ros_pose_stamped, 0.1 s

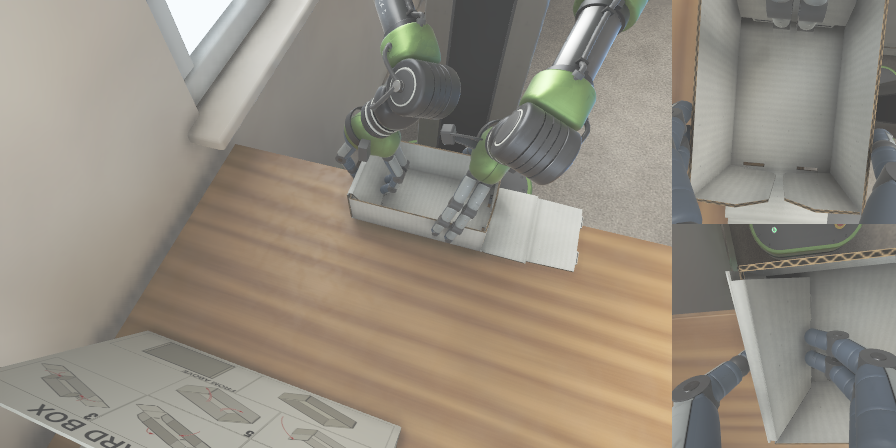R 393 -92 36, 0 -4 -100, 0 100 -4, 37, tips 0 -27 144, 12 27 146, -12 27 146. L 393 54 55, 3 -37 -93, -100 0 -4, 126, tips 0 88 138, 12 -86 140, -12 -87 139. Base. Camera 871 96 704, -47 -27 -84, -36 93 -10
right_pose: {position: {x: 0.3928, y: -0.0924, z: 0.0359}, orientation: {x: -0.001, y: 1.000, z: -0.020, w: 0.002}}
right_gripper: {position: 0.0367}
right_thumb: {thumb_x: 0.0000, thumb_y: -0.0266, thumb_z: 0.1444}
right_index: {index_x: 0.0115, index_y: 0.0274, index_z: 0.1458}
right_middle: {middle_x: -0.0115, middle_y: 0.0270, middle_z: 0.1459}
left_pose: {position: {x: 0.3931, y: 0.0540, z: 0.0553}, orientation: {x: 0.692, y: -0.696, z: 0.147, w: 0.122}}
left_gripper: {position: 0.1261}
left_thumb: {thumb_x: 0.0000, thumb_y: 0.0876, thumb_z: 0.1379}
left_index: {index_x: 0.0115, index_y: -0.0856, index_z: 0.1397}
left_middle: {middle_x: -0.0115, middle_y: -0.0868, middle_z: 0.1390}
base: {forward: 0.0000, left: 0.0000, turn_left: 0.000}

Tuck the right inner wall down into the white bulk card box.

right_pose: {position: {x: 0.3929, y: -0.0929, z: 0.0294}, orientation: {x: -0.001, y: 0.998, z: -0.061, w: 0.000}}
right_gripper: {position: 0.0304}
right_thumb: {thumb_x: 0.0000, thumb_y: -0.0239, thumb_z: 0.1436}
right_index: {index_x: 0.0115, index_y: 0.0235, index_z: 0.1456}
right_middle: {middle_x: -0.0115, middle_y: 0.0238, middle_z: 0.1456}
left_pose: {position: {x: 0.3932, y: 0.0536, z: 0.0550}, orientation: {x: 0.693, y: -0.696, z: 0.147, w: 0.122}}
left_thumb: {thumb_x: 0.0000, thumb_y: 0.0860, thumb_z: 0.1389}
left_index: {index_x: 0.0115, index_y: -0.0856, index_z: 0.1396}
left_middle: {middle_x: -0.0115, middle_y: -0.0856, middle_z: 0.1394}
base: {forward: 0.0000, left: -0.0001, turn_left: 0.000}
